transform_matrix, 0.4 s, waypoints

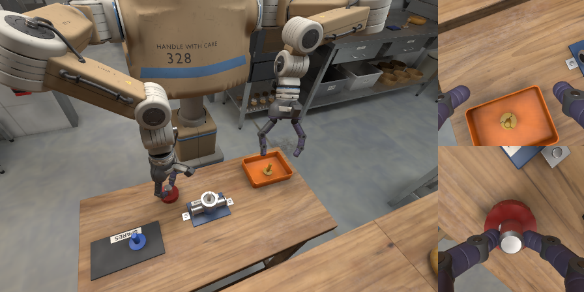R 358 -185 47, 0 0 -100, 73 -69 0, 18, tips 0 -17 146, 0 17 146. L 425 136 171, 51 -19 -84, -35 -94 0, 80, tips 0 49 146, 0 -48 147. Base. Camera 721 -211 627, -60 30 -74, 38 92 7
right matrix: 0.686 0.728 0.000 0.358 0.728 -0.686 0.002 -0.185 0.001 -0.001 -1.000 0.047; gripper: 0.018; thumb: 0.000 -0.017 0.146; index: 0.000 0.017 0.146
left matrix: 0.788 -0.351 0.507 0.425 -0.294 -0.936 -0.192 0.136 0.542 0.002 -0.841 0.171; gripper: 0.080; thumb: 0.000 0.049 0.146; index: 0.000 -0.048 0.147
base: 0.000 0.000 0.000

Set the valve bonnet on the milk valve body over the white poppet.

right matrix: 0.686 0.728 0.004 0.360 0.728 -0.686 0.003 -0.183 0.005 0.001 -1.000 0.115; gripper: 0.004; thumb: 0.000 -0.007 0.142; index: 0.000 0.001 0.140
left matrix: 0.787 -0.351 0.507 0.425 -0.294 -0.936 -0.192 0.136 0.542 0.002 -0.840 0.171; index: 0.000 -0.048 0.146
base: 0.000 0.001 0.001
